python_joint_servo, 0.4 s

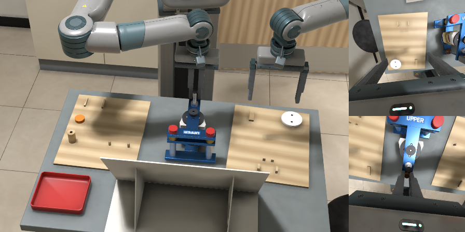R joints 84 23 -87 120 -94 94 -73, 475 -40 136, 0 0 -100, -18 -98 0, 14. L joints 99 39 -96 110 -84 87 -120, 568 182 194, 0 0 -100, -17 -99 0, 128. Torso joints 751. Base. Camera 1819 -236 1342, -72 7 -69, 8 100 1
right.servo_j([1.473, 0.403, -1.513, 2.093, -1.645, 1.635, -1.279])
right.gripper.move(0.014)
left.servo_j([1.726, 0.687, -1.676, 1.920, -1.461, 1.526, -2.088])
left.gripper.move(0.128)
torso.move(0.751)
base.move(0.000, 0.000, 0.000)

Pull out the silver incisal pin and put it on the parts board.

right.servo_j([1.582, 0.396, -1.423, 2.085, -1.493, 1.701, -1.269])
right.gripper.move(0.000)
